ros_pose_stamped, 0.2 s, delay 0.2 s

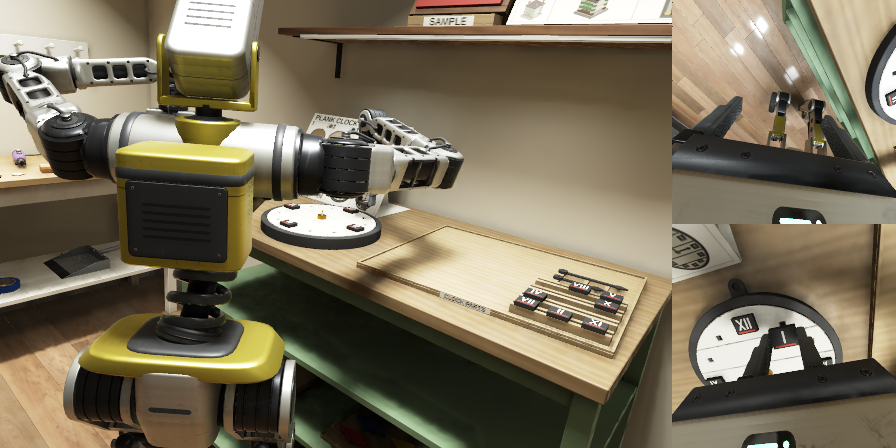R 515 -300 83, 0 0 -100, -68 -74 0, 35. L 360 162 171, 0 0 -100, 0 -100 0, 110. Base. Camera -744 -204 388, 96 -2 -29, 1 -100 8
right_pose: {position: {x: 0.5145, y: -0.3001, z: 0.0832}, orientation: {x: 0.932, y: -0.364, z: 0.000, w: 0.000}}
right_gripper: {position: 0.0348}
left_pose: {position: {x: 0.3600, y: 0.1625, z: 0.1712}, orientation: {x: 1.000, y: 0.001, z: 0.000, w: 0.000}}
left_gripper: {position: 0.1100}
base: {forward: 0.0000, left: 0.0000, turn_left: 0.000}

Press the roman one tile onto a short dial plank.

right_pose: {position: {x: 0.5157, y: -0.2986, z: 0.0731}, orientation: {x: 0.932, y: -0.363, z: 0.001, w: -0.001}}
right_gripper: {position: 0.0012}
left_pose: {position: {x: 0.3600, y: 0.1624, z: 0.1711}, orientation: {x: 1.000, y: 0.001, z: 0.000, w: 0.000}}
